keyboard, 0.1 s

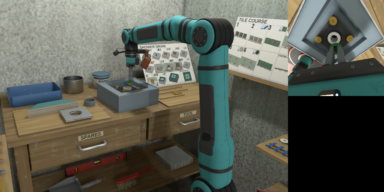R -60 379 1352, 1 100 0, -2 0 100, 10. Camera 517, 1 34 94, 100 -3 0

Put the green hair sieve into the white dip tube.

> a1 x10
